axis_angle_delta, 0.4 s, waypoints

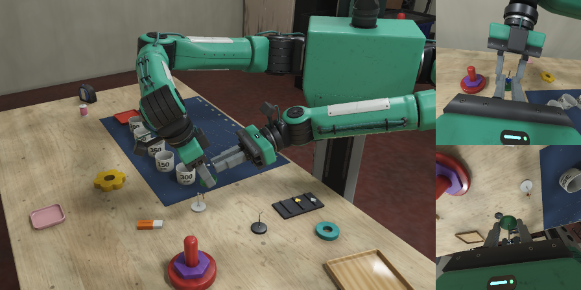R 612 -350 146, -22 37 -90, -86 -51 0, 38. L 599 -326 173, 50 -81 -31, -85 -53 0, 14. Base. Camera 1362 -147 680, -84 -20 -50, -22 97 -1

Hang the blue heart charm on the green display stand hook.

right position: 0.0 0.0 0.0; gripper: 2.9
left position: 0.2 -0.3 -0.3; rotation: -0.59 -0.80 0.04 0.1; gripper: 0.9
base: 0.0 0.0 0.0
